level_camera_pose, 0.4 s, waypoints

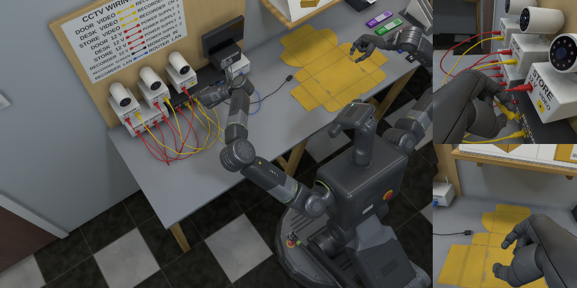R 530 1190 995, -45 88 -15, -33 0 95, 14, tips 15 26 125, 15 67 125, 6 43 74, -10 40 66, -21 39 60. L -105 1280 887, -41 71 57, 81 1 58, 0, tips 3 -41 121, 22 -51 123, 6 -45 62, -10 -43 56, -22 -42 51. Base. Camera 2246, -3 89 45, 100 3 0
R633798499455588485467500595014t500500500i500500500m500500500r500500500l500500500 L474820472459571557581501558000t500500500i500500500m500500500r500500500l500500500 B500500500

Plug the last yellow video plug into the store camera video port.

R633797499455588485467500594014t500499500i500499500 L473820474459571557582501558000t512498501i495501500m500500501l501501500
